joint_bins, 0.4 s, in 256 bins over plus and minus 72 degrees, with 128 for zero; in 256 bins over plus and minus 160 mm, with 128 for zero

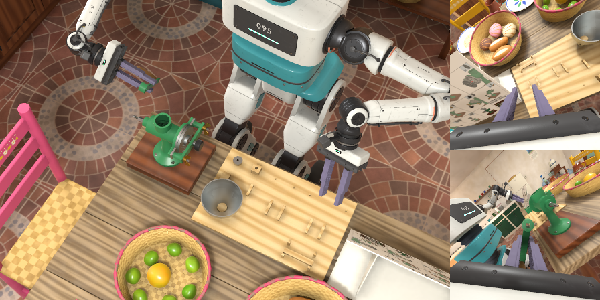R joints 31 79 -49 91 -21 83 -57, 359 -264 154, -10 97 -22, 67 -10 -73, 18. L joints 36 90 -26 139 -109 85 35, 397 375 175, 47 15 -87, -18 -95 -26, 41. Torso joints 315. Base. Camera 1127 525 1664, -41 -27 -87, -55 84 -1

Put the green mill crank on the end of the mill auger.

144 96 122 85 128 148 138 0 128 129 128 128 128 127 128 81 129 128 128 128
